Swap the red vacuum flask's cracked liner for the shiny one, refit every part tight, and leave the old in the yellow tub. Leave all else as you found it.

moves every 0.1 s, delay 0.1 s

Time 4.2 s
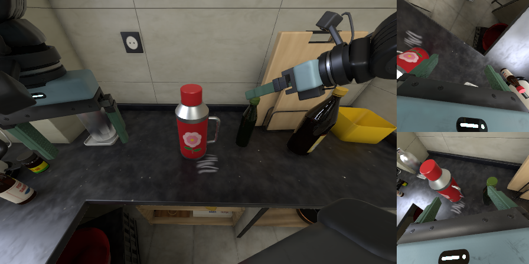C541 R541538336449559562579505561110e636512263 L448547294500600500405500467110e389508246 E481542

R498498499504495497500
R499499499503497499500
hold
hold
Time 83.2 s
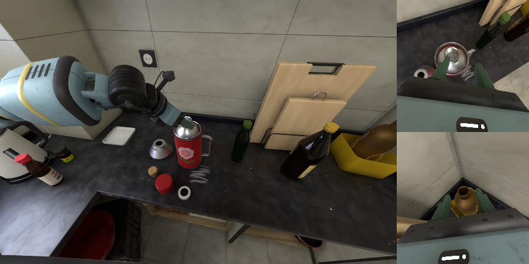C543 R688563340564554554564500423058e641556238 L489573339547578541566500425061e390530290 E503543

L497525463491506511500e505499503
L497536472491506511503e510504507
L498546480491506511500
L498551484492506511500
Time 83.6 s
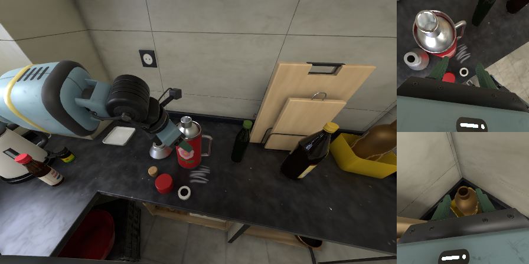C543 R688563340564554554564500423058e641556238 L487585322535590525558500419064e393530292 E503543

L497552486493506511500
L496551486493506512503e519516512
L497551486493506512500e521516512
L497550486494506512500e524518512
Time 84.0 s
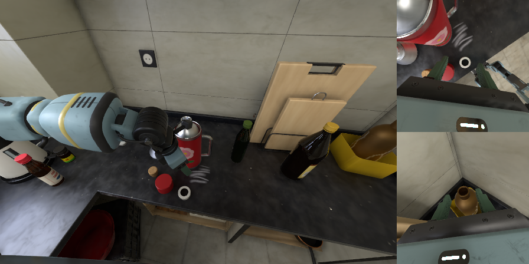C543 R688563340564554554564500423058e641556238 L486607316520597512550500414067e401538297 E503543

L497550486494506512500e524520511
L497546487494506511503e523521509
L497538489495505509500e521517507
L498528492497503506500
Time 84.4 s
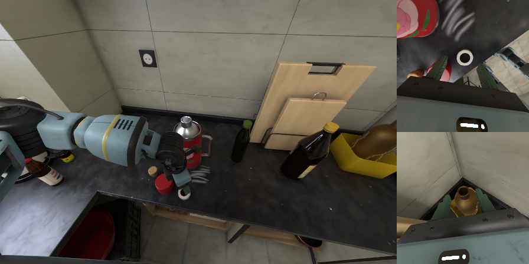C543 R688563340564554554564500423058e641556238 L484628310504600502542500409070e411546301 E503543

L499514496499501503500
hold
hold
hold
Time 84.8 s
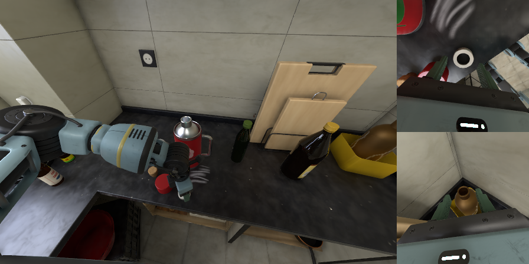C543 R688562340564554554564500423058e641556238 L484633308500600500541500409070e413548302 E503543

hold
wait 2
L501507501
L502515502
L502517501
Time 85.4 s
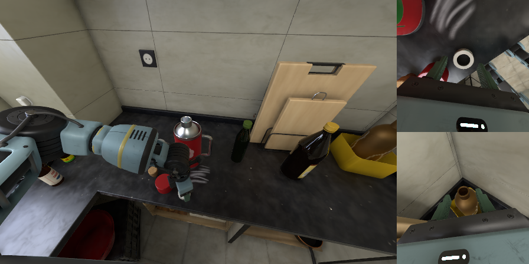C543 R688563340564554554564500423058e641556238 L484636309500600500541500409070e414550302 E503543

L501514500
L500508499
L500503500
hold
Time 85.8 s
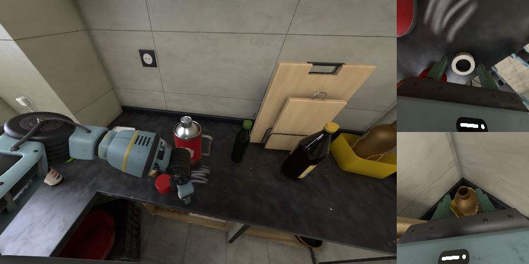C543 R688563340564554554564500423058e641556238 L485640309500600500541500409070e415552302 E503543

L500500500500500500460
L500500500500500500460
L500500500500500500460
L500500500500500500460
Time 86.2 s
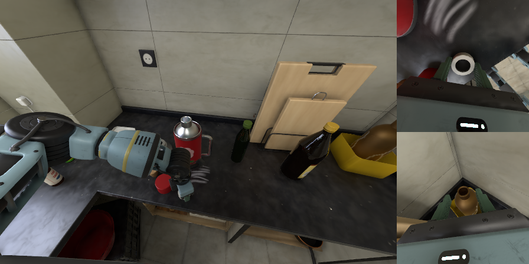C543 R688562340564554554564500423058e641556238 L485640309500600500541500409051e415553302 E503543

L500500500500500500490
L500500500500500500490
L500500500500500500490
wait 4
L500492500
L499483502
L496472505
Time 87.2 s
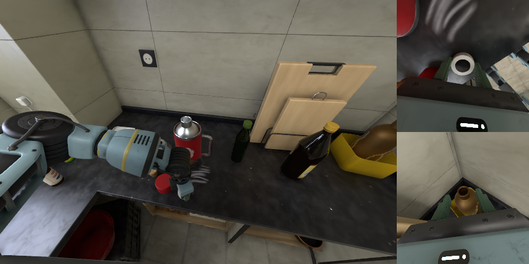C543 R688563340564554554564500423058e641556238 L485637309500600500541500409050e414551302 E503543

L493464509
L490457514e487472496
L488453517
L486451518
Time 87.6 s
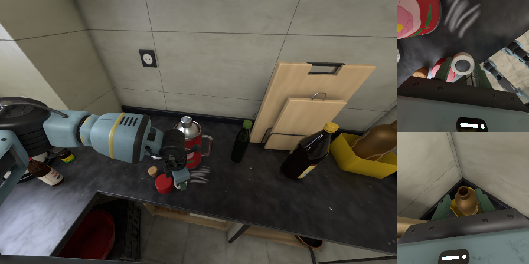C543 R688563340564554554564500423058e641556238 L481622314500600500541500409050e410543301 E503543

L486452518
L487451519
L487451519
L488452520e494476493
